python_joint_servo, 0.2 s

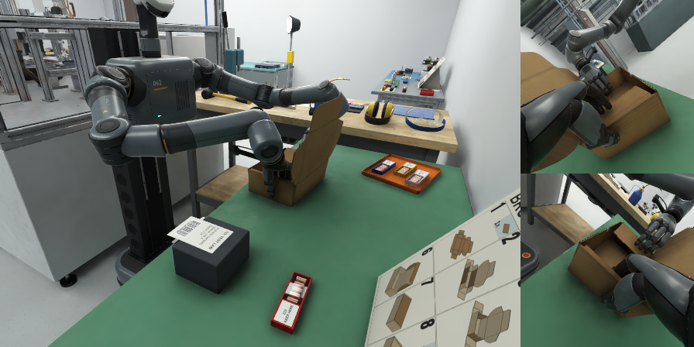R joints 57 49 -47 87 101 -74 -52, 604 -109 850, 1 0 -100, -4 100 0, 3, tips 17 38 123, 25 58 124, 6 56 124, -13 54 120. L joints 57 40 -33 70 110 -84 -66, 631 104 894, -4 -29 -96, 11 95 -29, 44, tips 17 -16 124, 26 -77 125, 6 -77 124, -15 -77 121. Torso joints 559. Base. Camera 911 -783 1275, -42 79 -44, 88 48 3
right.servo_j([0.996, 0.850, -0.824, 1.514, 1.762, -1.293, -0.909])
right.gripper.move(0.003)
right.move_thumb(0.017, 0.038, 0.123)
right.move_index(0.025, 0.058, 0.124)
right.move_middle(0.006, 0.056, 0.124)
right.move_ring(-0.013, 0.054, 0.120)
left.servo_j([0.995, 0.705, -0.574, 1.216, 1.925, -1.467, -1.149])
left.gripper.move(0.044)
left.move_thumb(0.017, -0.016, 0.124)
left.move_index(0.026, -0.077, 0.125)
left.move_middle(0.006, -0.077, 0.124)
left.move_ring(-0.015, -0.077, 0.121)
torso.move(0.559)
base.move(0.000, 0.000, 0.000)

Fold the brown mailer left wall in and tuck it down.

right.servo_j([0.995, 0.846, -0.827, 1.508, 1.761, -1.293, -0.915])
right.gripper.move(0.000)
right.move_thumb(0.020, 0.070, 0.107)
right.move_index(0.023, 0.037, 0.115)
right.move_middle(0.006, 0.050, 0.121)
right.move_ring(-0.013, 0.049, 0.118)
left.servo_j([1.045, 0.709, -0.694, 1.274, 1.787, -1.454, -1.059])
left.move_thumb(0.018, -0.016, 0.124)
left.move_ring(-0.016, -0.077, 0.121)
